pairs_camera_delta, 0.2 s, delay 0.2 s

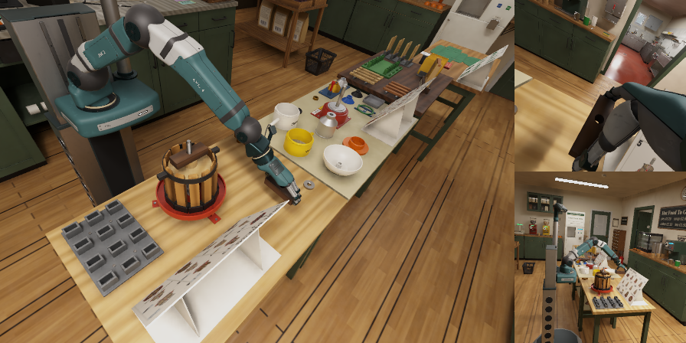R 82 53 845, 9 53 84, 68 58 -44, 96, tips 15 -20 119, 21 112 120, 4 111 122. Base. Camera 1585, 13 -69 -71

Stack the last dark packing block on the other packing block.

position x=-54 y=-71 z=-53 rotation rx=+0.1 ry=+0.9 rz=+1.0 thumb thumb_x=-1 thumb_y=+14 thumb_z=+4 index index_x=-1 index_y=-15 index_z=+5 middle middle_x=+0 middle_y=-8 middle_z=+1 | base forward=+0 left=+0 turn_left=+0.0
